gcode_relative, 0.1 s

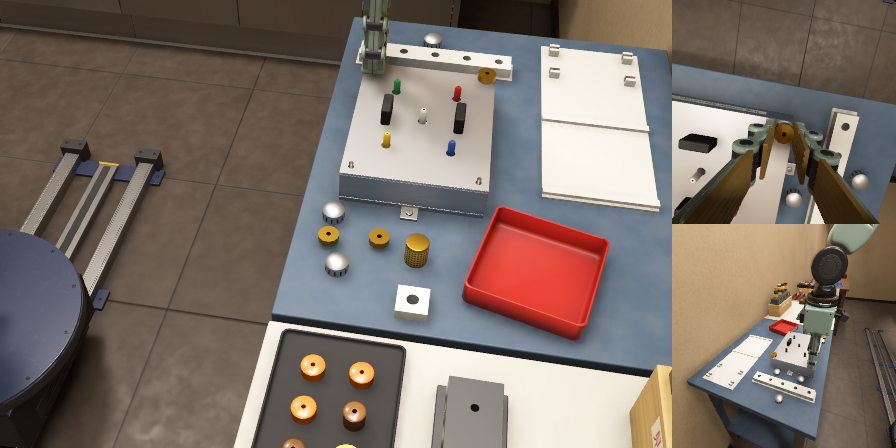R 816 176 79, 0 0 -100, -4 100 0, 25. Camera 916 -806 782, -10 66 -74, 99 17 1

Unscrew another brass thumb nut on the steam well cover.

G91 G1 X-0.3 Y0.0 Z0.8 A0.0 B0.0 C8.5 S14.1
